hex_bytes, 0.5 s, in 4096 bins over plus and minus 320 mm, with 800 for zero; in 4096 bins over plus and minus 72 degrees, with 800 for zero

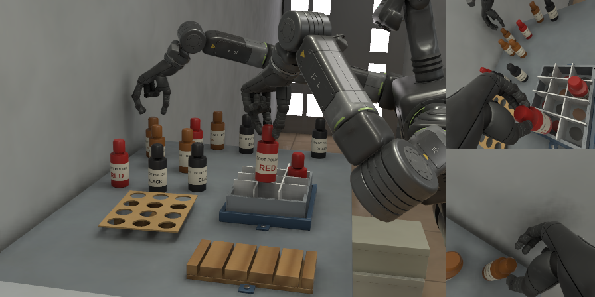R -185 309 1538, 0 100 0, -98 0 21, 44, tips 15 17 124, 24 76 126, 6 76 125, -10 40 66, -21 40 59. L 95 256 1095, 0 100 0, 54 0 -84, 19, tips 15 -27 124, 25 -60 126, 5 -63 125, -10 -42 57, -22 -42 51. Base. Camera 1243, 1 26 97, 100 -2 0

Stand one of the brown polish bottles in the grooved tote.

8047FE8747F88087FFA5B80081F8008007D98008007E080080080080080080080080C807816816858800F50800800800800800800800800800800800800800800800800800800
